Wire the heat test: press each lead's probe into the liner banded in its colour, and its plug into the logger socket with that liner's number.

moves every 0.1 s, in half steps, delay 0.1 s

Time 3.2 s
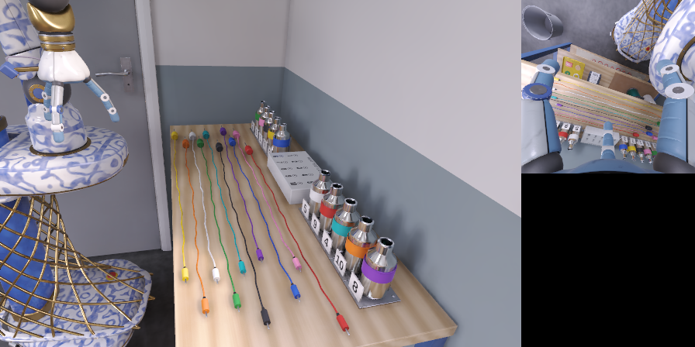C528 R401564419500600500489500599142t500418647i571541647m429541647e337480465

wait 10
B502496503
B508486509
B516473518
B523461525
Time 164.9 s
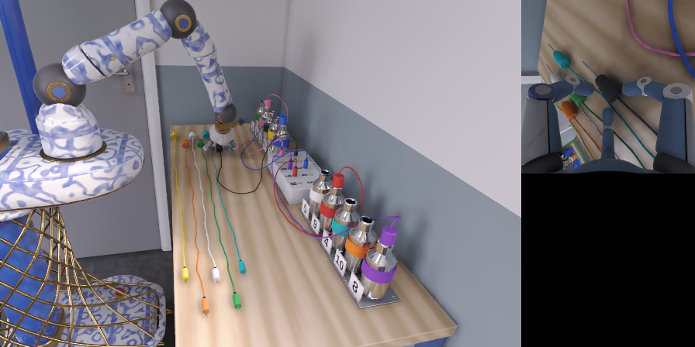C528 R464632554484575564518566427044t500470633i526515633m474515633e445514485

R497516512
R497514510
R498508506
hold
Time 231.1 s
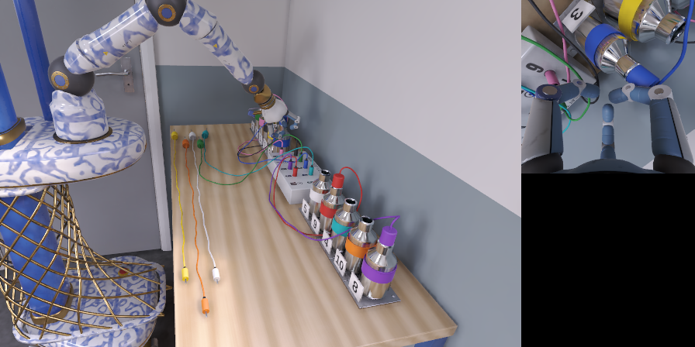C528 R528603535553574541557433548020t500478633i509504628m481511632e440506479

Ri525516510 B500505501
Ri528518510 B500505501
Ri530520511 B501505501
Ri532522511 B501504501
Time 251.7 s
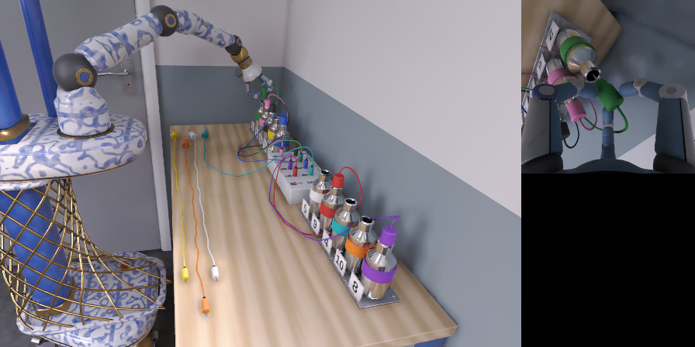C528 R508591619556581520575441530036t500476631i523513633m477513633e418522550

Rt500498501
hold
Rt500504501i497499500m503498500
Rt500506500i496498500m504497500
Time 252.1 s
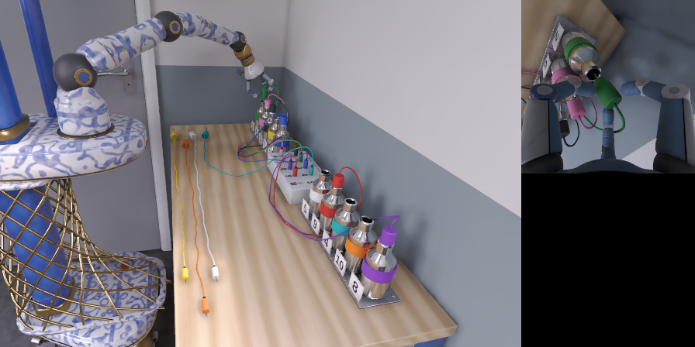C528 R508591619551584519578445530040t500472632i525514633m476514633e421524549

Rt500505500i496498500m504497500
Rt500503500i496497500m505497500
Rt500498500i496497500m505497500
Ri500500499m505497500
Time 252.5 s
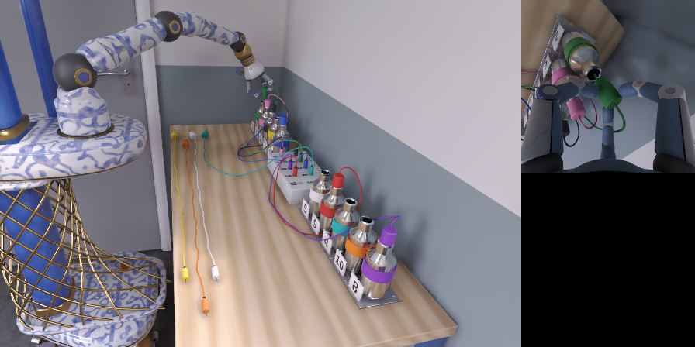C528 R508591619551584519578445530031t500477633i521512633m480511633e420524549

Rt500507495i488493492m511494492
Rt500517489i477487482m522488481
Rt500523484i470484472m528485471
Rt500520487i474486478m524487478
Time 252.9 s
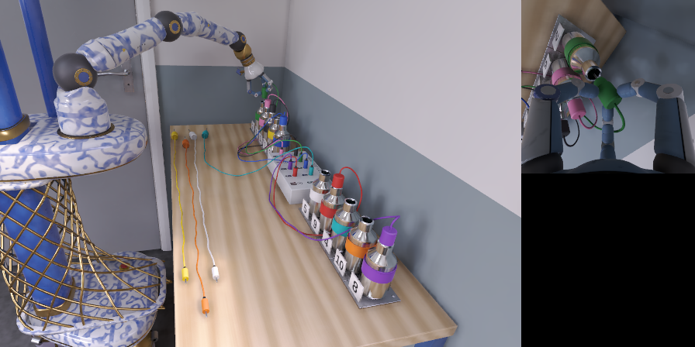C528 R508591619551584519578445531027t500477631i520511632m483509632e421524549

Rt500518489i476487481m522489482
R504498501t500520487i474486478m525487478
Rt500522485i472484474m527486475
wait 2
R502508501
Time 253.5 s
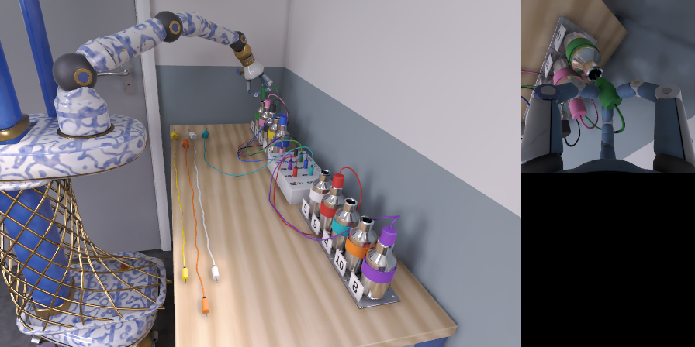C528 R507591619551584518579446531026t500478631i519510631m483508631e421525549

R502518501
R502528501
R504534501
R503542503
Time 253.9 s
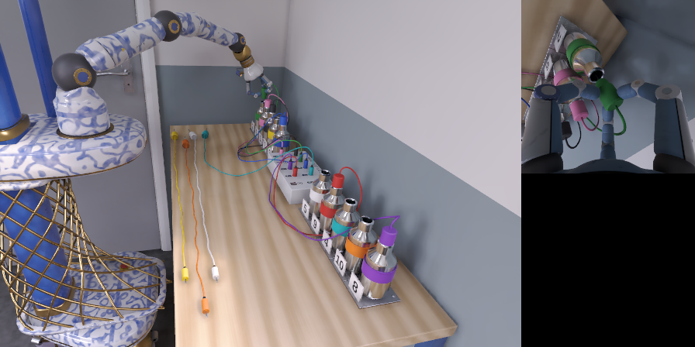C528 R507592618551584519578446530025t500479630i519511631m483509631e420524549

R505540503
R504538501t500518491i472484475m527485474
R506536502t500516494m528485473
R508540502
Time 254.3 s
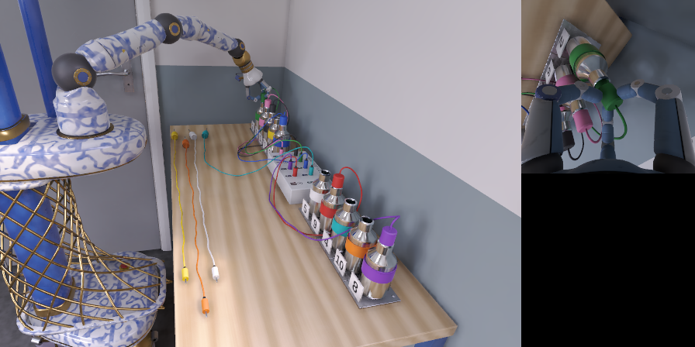C528 R507598619551584519578446531023t500483625i519512631m483509632e421526550

R506536502
R508530502
R508530502
hold
hold
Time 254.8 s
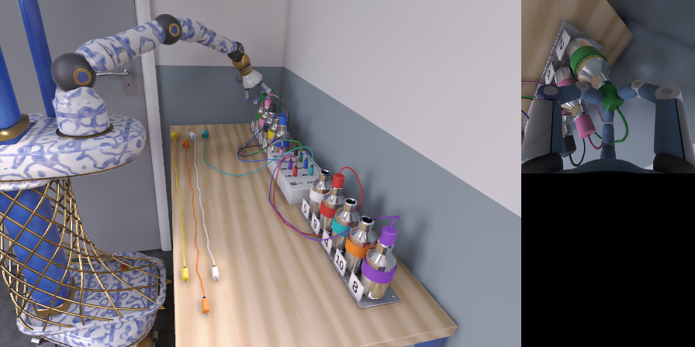C528 R507600619552583519578445530023t500484625i518512631m483510631e421527550

R508516502
R508506502t500511497i478486483m523487482
R508504502t500504499i491494496m509495495
R508504502t500500499i499500500m501500500
Rt500500499i500501500m500501500
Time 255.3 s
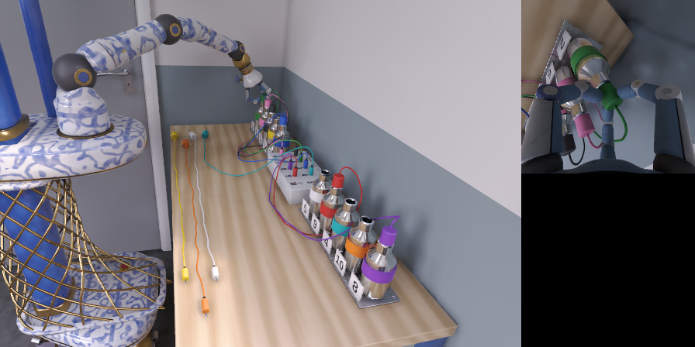C528 R507599619551584519578446531024t500482626i519512632m482509632e421527550

Rt500499500i500502500m499502500
Rt500498500i501502499
Rt500494503i504503500m495504500
Rt500490506i505502500m493505500
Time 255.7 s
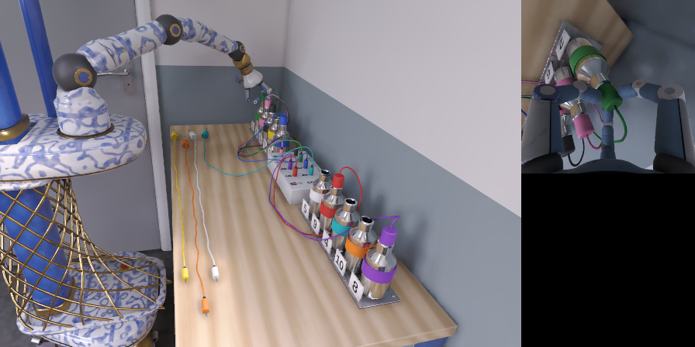C528 R507600619551584519578445531028t500481624i520513632m481511632e421527550

R502500499t500488508m495503500
Rt500493505
Rt500499502
hold
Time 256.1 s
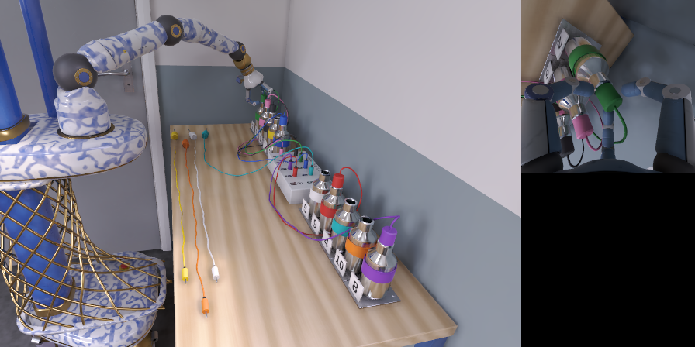C528 R508600619551584519578445530043t500469632i525515632m475514632e421527550

R498496499t500502500
R490480497
R481462493t500499500i501500500m499501500
R471450486
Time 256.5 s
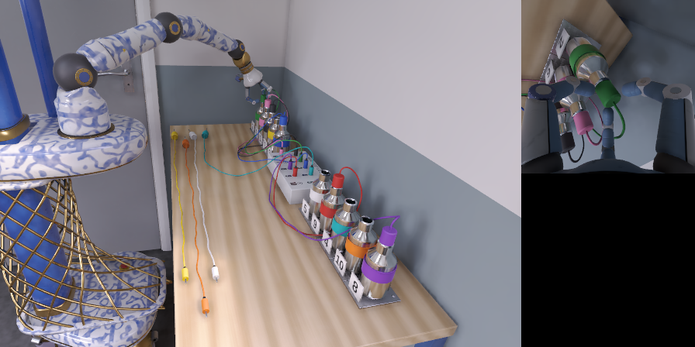C528 R506597618551584519578445530042t500471632i525515632m475514632e420525550

R461450481501504504500
R455470476506516516500
R452494469512528526500
R448512463514534533500
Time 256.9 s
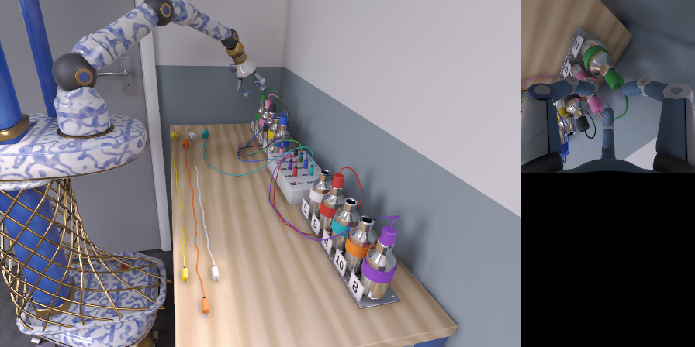C528 R497589614547587518584450522044t500470632i526515632m474515632e415512547

R442520460515534535500
R441524457515536535500
R439526457515536535500
R439526457515536537500
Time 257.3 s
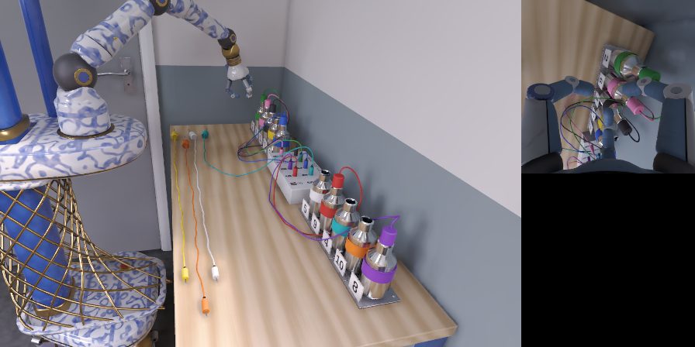C528 R484594605529594519596472493044t500470632i526515632m474515632e414504540

R440526455515536537500
R440526455515536535500
R439526457517536536500
R439526457517536538500
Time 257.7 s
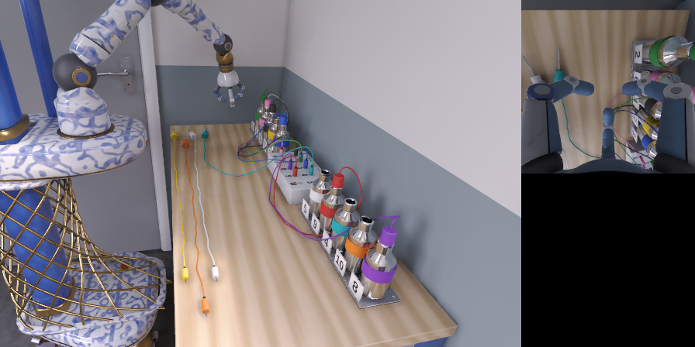C528 R470600596510596526594499465044t500470632i526515632m474515632e414497532

R441528455515536537500
R441528457515534535500
R441528457517534536500
R448534463517536538500
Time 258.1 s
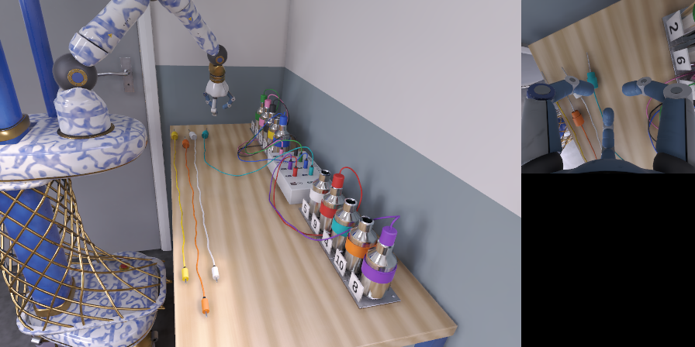C528 R456606587494593538577528443044t500470632i526515632m474515632e417493522

R458542472517536538500
R469554485517534536500
R479562494516534533500
R489560501515532531500
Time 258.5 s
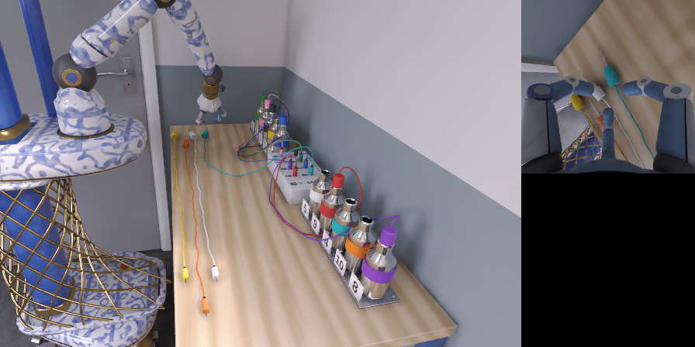C528 R447616582482583552549553431044t500470632i526515632m474515632e427498511

R495554505512526526500
R498540506508518517500
R499522504506510510500
R500510500
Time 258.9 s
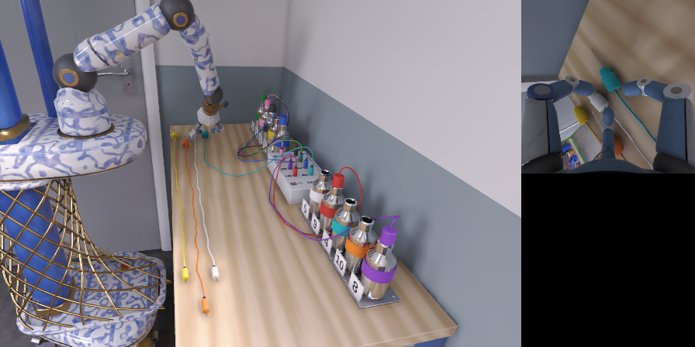C528 R446626583479576561526565429044t500470632i526515632m474515632e439511504

R500502500502502501500
hold
hold
R495510509
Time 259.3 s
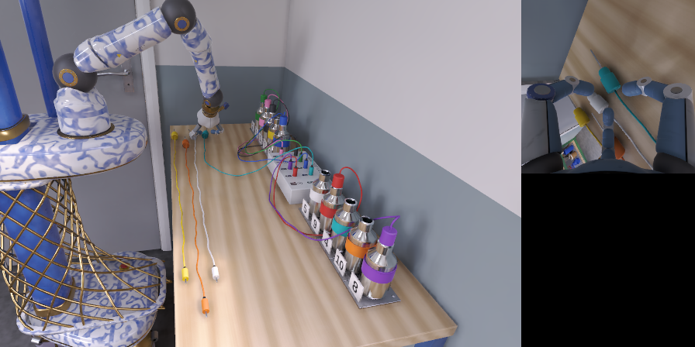C528 R446627583479575563525566429044t500470632i526515632m474515632e441513502

R492520516
R491522518
R493520517
R494518515
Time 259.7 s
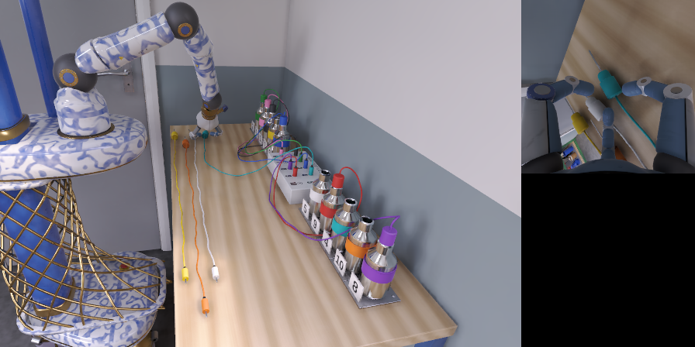C528 R444631587479575563525566429044t500470632i526515632m474515632e443516504

R494518513
R497516512500500500500
R495514511t500500501
R496510507m500500501
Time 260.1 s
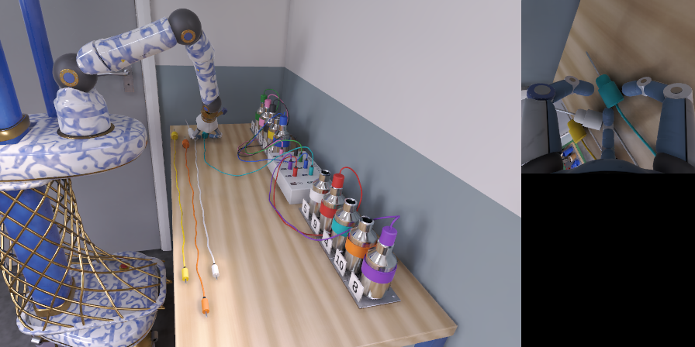C528 R443635589478575562525566429044t500470632i526515632m474515632e444520506

R499504504
Ri500500501
Rt500506500i496498501m504498501
R499504502
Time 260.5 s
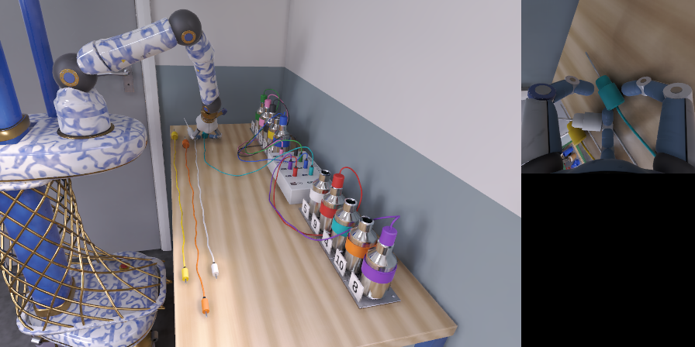C528 R443635590478575562525566429043t500470633i526514632m474514632e444521507

Rt500506500i496498500m505499500
Rt500504500i495498500m505499500
Ri495498500m505499500
Rt500498500i495498500m505499500
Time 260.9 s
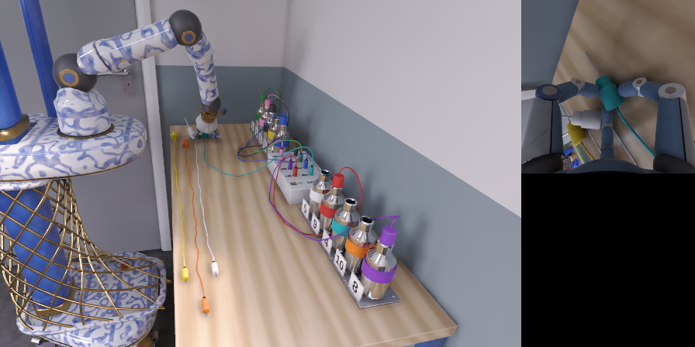C528 R443635590478575562525566429032t500477633i522512633m478511633e444521507

Rt500499499i498500499m502501499
Rt500503498i495498497m505499497
Rt500506498i492497496m508498496
Rt500506497i492496495m509497496
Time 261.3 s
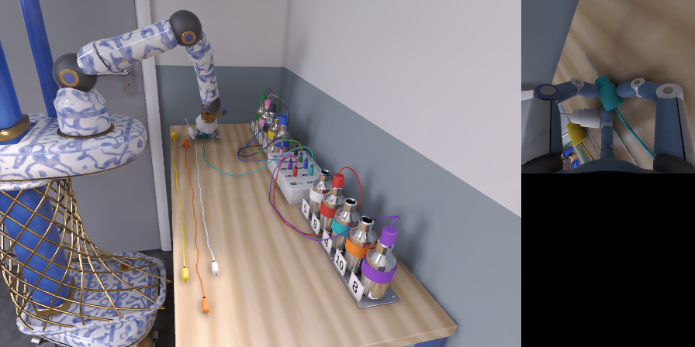C528 R443635590479575562525566429030t500476632i520510632m479510632e444521507

hold
R500504500i492497496
hold
hold
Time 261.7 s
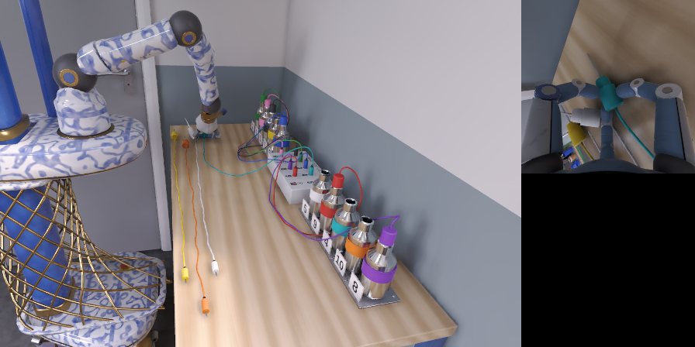C528 R443635590479575563525566429028t500478631i520510632m480509631e444522507

R502504501
hold
hold
hold
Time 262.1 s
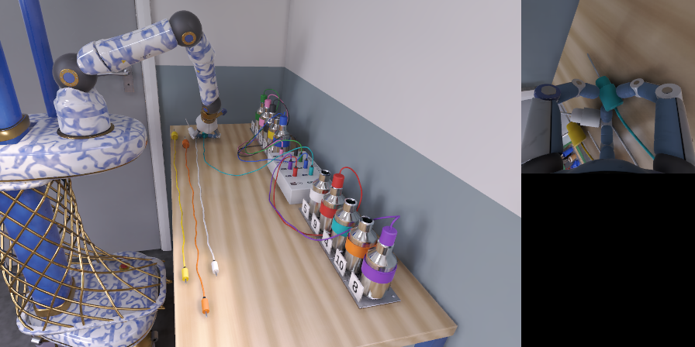C528 R443635590478575563525566429028t500478631i519510632m480508631e445522507

R501492498t500506498i490495495m510497496
R501480498m511497495
R500464494t500506497i489495494
R501448488t500506497
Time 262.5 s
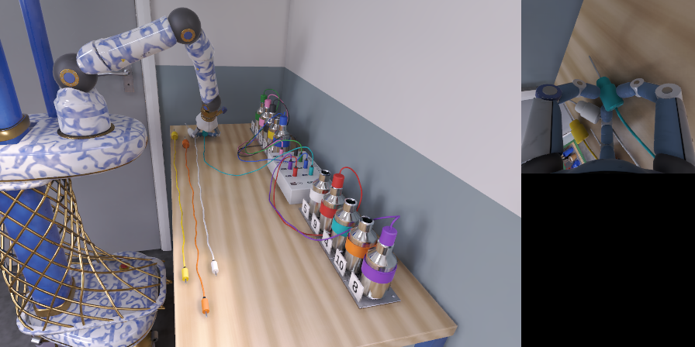C528 R443633590479575563525566429026t500479632i520510632m482508631e444520507

R506434479e472442482
R511428468
R527432445
R543442424
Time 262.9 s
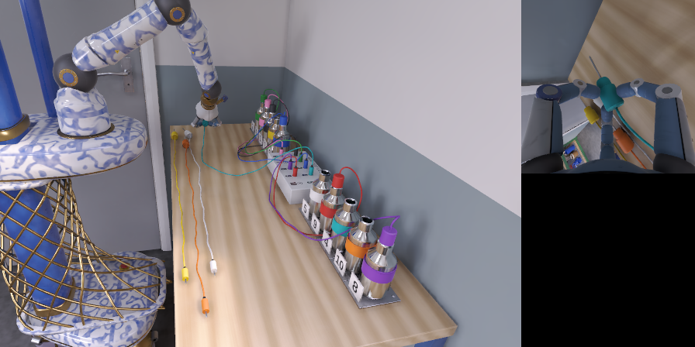C528 R445618584479575563525566429026t500479632i520510632m482508631e438507503

R553450409
R560452400
R562454399
R562454399
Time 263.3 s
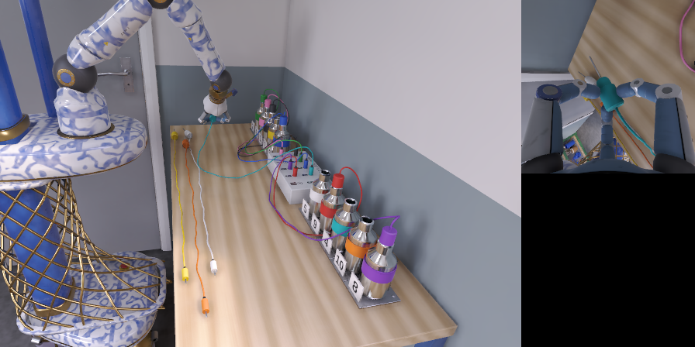C528 R457607563479575563525566429026t500479632i520510632m482509631e431497493

R563456397
R563456397
R562454399
R562454399
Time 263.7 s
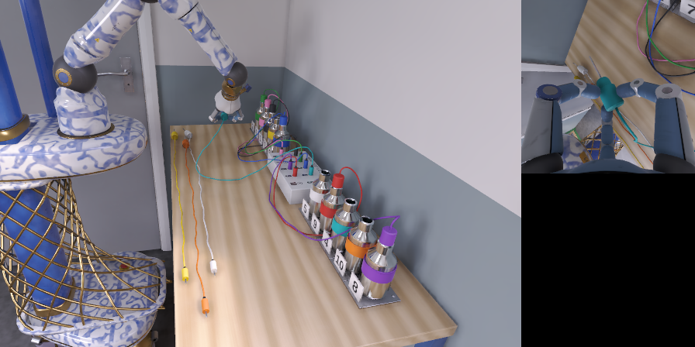C528 R470596541479575563525566429026t500479632i520510632m482509631e427494485

R562456399
R562456399
R562456401
R559458404
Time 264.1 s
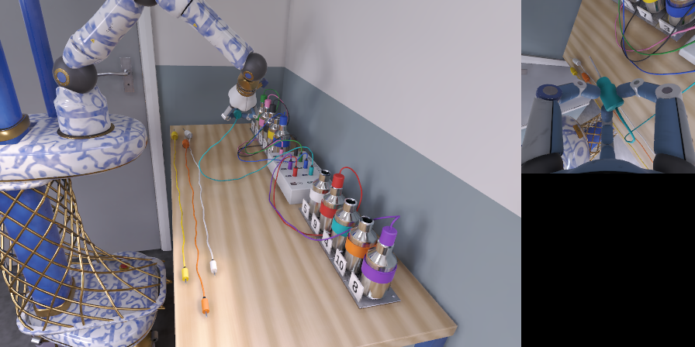C528 R484586518479575563525566429026t500479632i520510632m482509631e428495478

R548466420
R539474438
R524482463
R511492482
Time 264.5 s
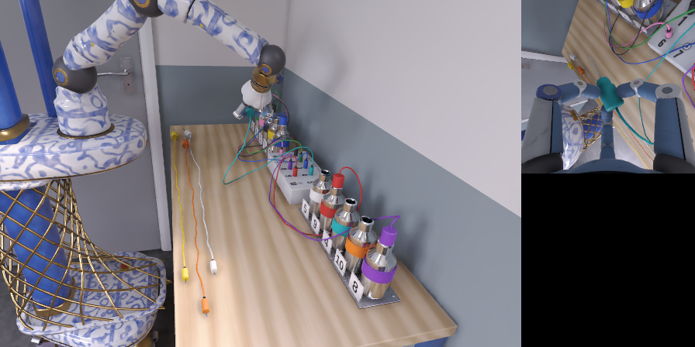C528 R493579502479575562524566429026t500479632i520510632m482509631e432501472

R506496491
R506496491
R507496489
R506496491
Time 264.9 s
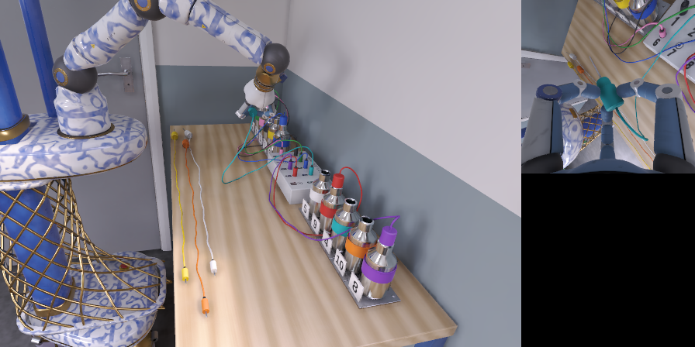C528 R495578499479575562524566429026t500479632i520510632m482509631e433503471

R503496495
R501498498
hold
hold
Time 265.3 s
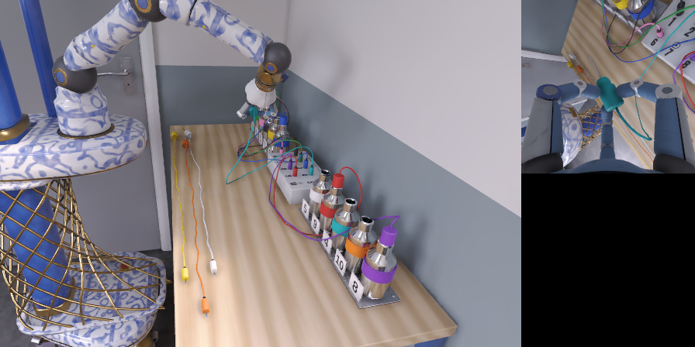C528 R496577498479575562524566429026t500479632i520510632m482509631e433504470

hold
hold
hold
B500494500
B500485500
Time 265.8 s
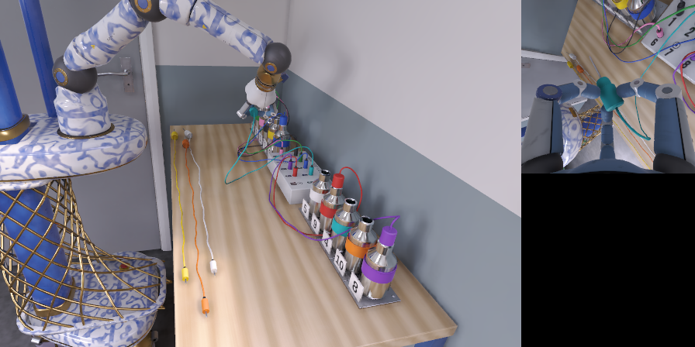C528 R496577498479575562525566429026t500479632i520510632m482509631e433504470

B500474500
B500465500
B500457500
B500453500
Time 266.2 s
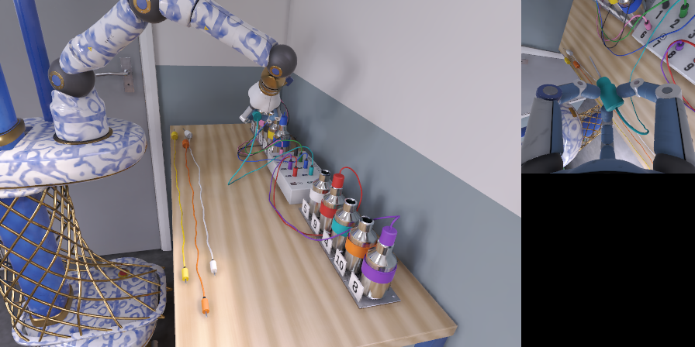C528 R499577486479575562525566429026t500479632i520510632m482509631e436504460

B499451500
B499451500
B500454500
B500459500
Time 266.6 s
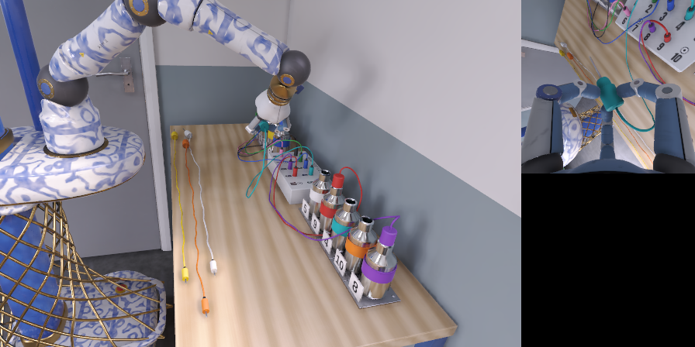C528 R504577465479575563525566429026t500479632i520510632m482509631e441504439

B500467501
B500476501
B500487500
hold
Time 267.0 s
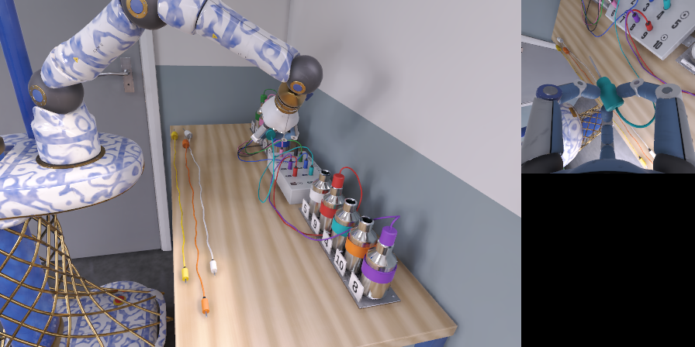C528 R508577452479575563525566429026t500479632i520510632m482509631e445504425

hold
B500500500
hold
hold
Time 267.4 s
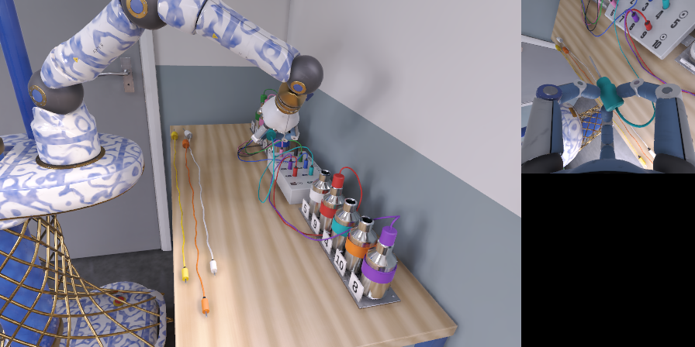C528 R508577452479575562525566429026t500479632i520510632m482509631e445504424

hold
hold
R503498495499498498500
R508498492495494495500
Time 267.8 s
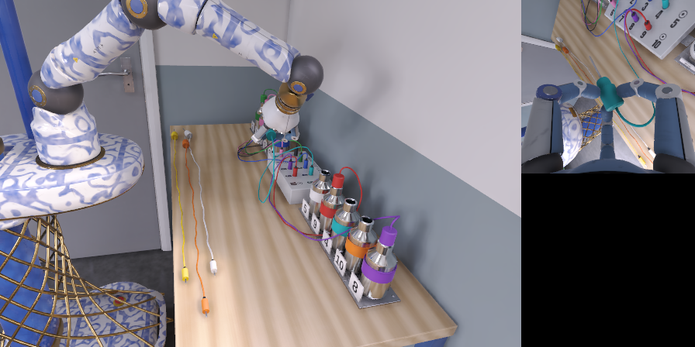C528 R508577452479575562525566429026t500479632i520510632m482509631e445504424

R514498487492490490500
R520496480489486487500
R531494471482480481500
R538492465478474473500
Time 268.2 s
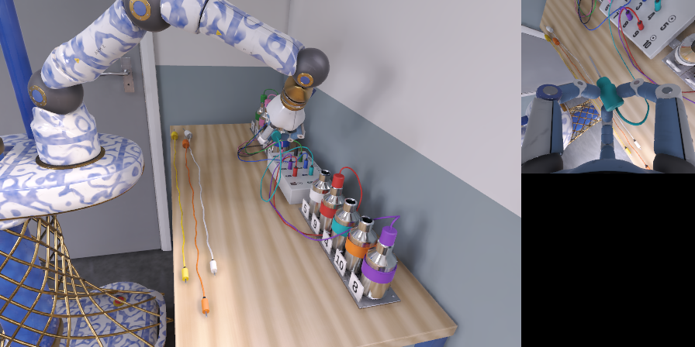C528 R512577448480581555537558427026t500479632i520510632m482509631e446505424

R542492459477470471500
R545490456475470469500
R547492455473470468500
R545492456473468468500
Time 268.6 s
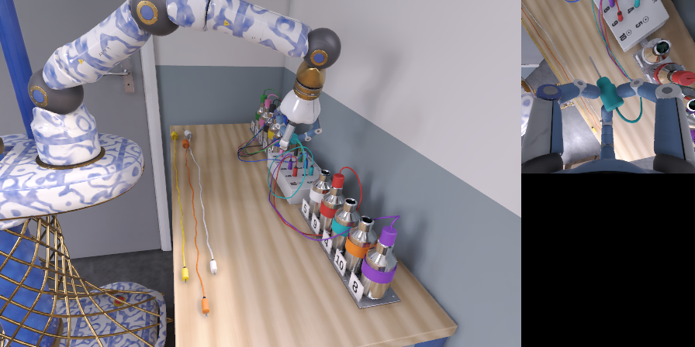C528 R522575438489593535563534430026t500479632i520510632m482509631e448506427

R545492456473468468500
R545492456473468468500
R545492456473468468500
R545492454473470468500
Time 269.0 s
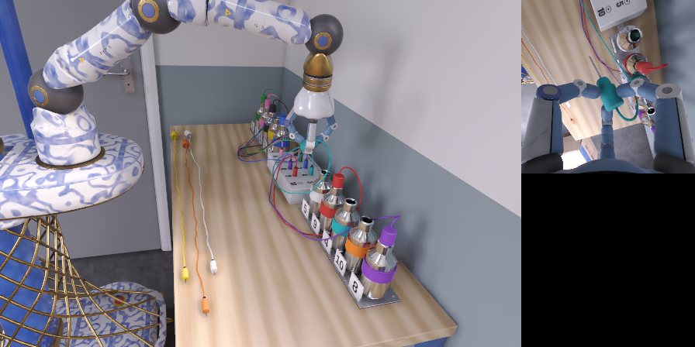C528 R532574428506599516584504445026t500479632i520510632m482509631e448506429

R543492454474470466500
R543494456474468466500
R544498460473468468500
R546502467473470468500
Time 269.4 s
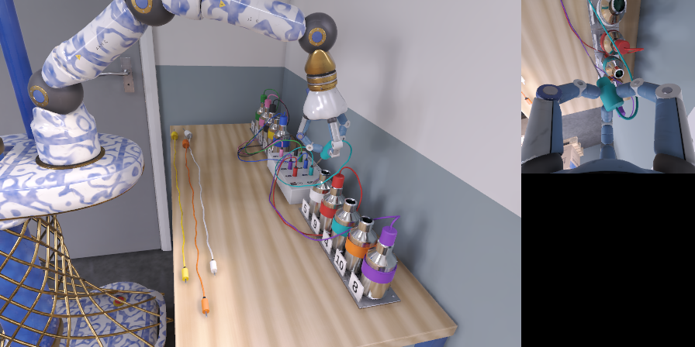C528 R542572417528596500591474469026t500479632i520510632m482509631e446502429

R547512477474470466500
R546520490476470467500
R541524501479472472500
R535526507481476476500
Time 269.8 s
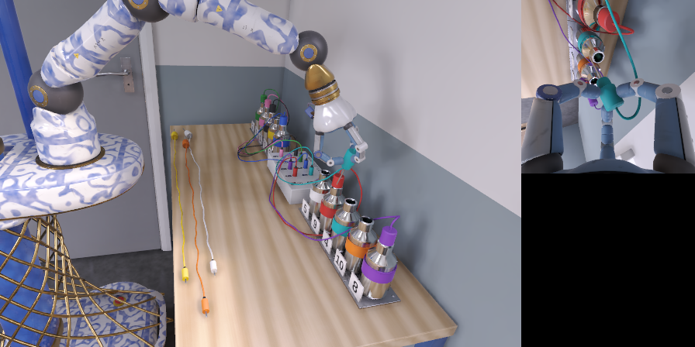C528 R554575413550586492586450498026t500479632i520510632m482509631e444501428

R525520509486484482500
R514514508492490490500
R505506503497496495500
hold
